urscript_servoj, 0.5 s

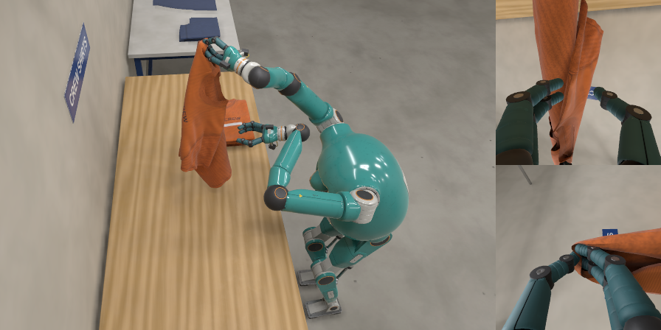R joints 161 33 -85 45 -155 96 56, 599 -175 1580, 69 -71 15, 10 -11 -99, 0, tips 0 -4 145, 12 3 147, -12 5 148. L joints 122 28 -56 121 -153 110 172, 480 -102 1212, 95 -24 -18, 25 97 0, 45, tips 0 32 145, 12 -30 147, -12 -30 147. Torso joints 411. Base. Camera 664 1175 2375, -12 -69 -72, -99 14 3
servoj([2.8052, 0.5770, -1.4761, 0.7845, -2.7125, 1.6747, 0.9832]) # right
rq_move(255) # right
set_thumb([0.000, -0.004, 0.145]) # right
set_index([0.012, 0.003, 0.147]) # right
set_middle([-0.012, 0.005, 0.148]) # right
servoj([2.1329, 0.4884, -0.9861, 2.1138, -2.6784, 1.9244, 3.0083]) # left
rq_move(164) # left
set_thumb([0.000, 0.032, 0.145]) # left
set_index([0.012, -0.030, 0.147]) # left
set_middle([-0.012, -0.030, 0.147]) # left
set_torso([0.411])
set_base([0.000, 0.000, 0.0000])

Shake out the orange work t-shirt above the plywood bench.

servoj([2.8067, 0.5090, -1.5825, 0.6585, -2.7041, 1.6557, 1.0051]) # right
set_thumb([0.000, 0.025, 0.126]) # right
set_index([0.012, -0.020, 0.133]) # right
set_middle([-0.012, -0.020, 0.133]) # right
servoj([2.1695, 0.3490, -1.0131, 1.9515, -2.7537, 2.0092, 3.0088]) # left
set_base([0.000, 0.000, 0.0001])
